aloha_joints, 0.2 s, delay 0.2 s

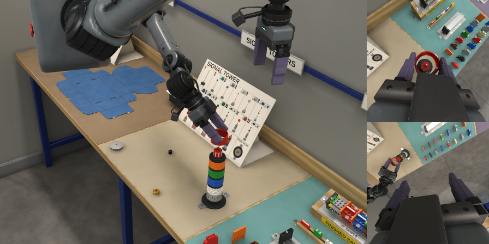R joints -34 136 45 112 -75 34 147, 446 -295 644, 0 0 -100, 0 -100 0, 94. L joints 54 25 -101 106 -12 -54 86, 433 -60 295, 55 -40 -73, -58 -81 0, 54. Torso joints 735. Base. Camera -47 -1212 1160, 24 80 -55, 96 -27 3
[0.942, 0.441, -1.755, 1.844, -0.217, -0.944, 1.501, 0.58, -0.590, 2.382, 0.779, 1.952, -1.304, 0.596, 2.567, 1.00, 0.735, 0.000, 0.000, 0.000]

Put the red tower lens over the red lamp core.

[0.923, 0.395, -1.867, 1.719, -0.049, -0.871, 1.435, 0.53, -0.589, 2.382, 0.779, 1.952, -1.305, 0.597, 2.567, 1.00, 0.735, 0.000, 0.000, 0.000]
